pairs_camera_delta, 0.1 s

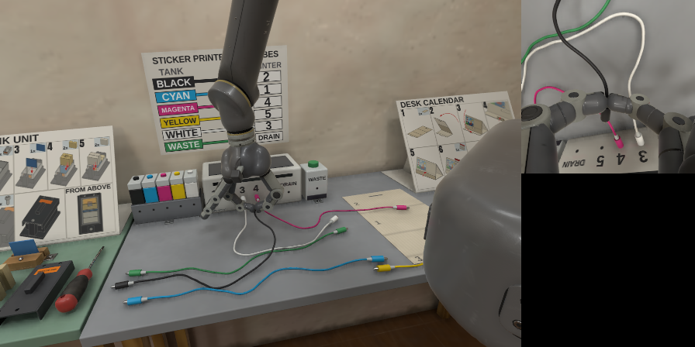R -14 89 693, 15 90 42, -97 5 24, 0, tips 0 -13 158, 30 120 161, 0 8 161, -30 116 164. Base. Camera 405, -6 -93 -36

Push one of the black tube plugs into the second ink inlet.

position x=-40 y=+1 z=+32 rotation rx=+0.6 ry=-12.2 rz=-6.0 thumb thumb_x=+0 thumb_y=+4 thumb_z=-2 index index_x=+0 index_y=+0 index_z=+0 middle middle_x=+0 middle_y=-5 middle_z=-3 ring ring_x=+0 ring_y=+0 ring_z=+0 | base forward=+0 left=+0 turn_left=+0.0
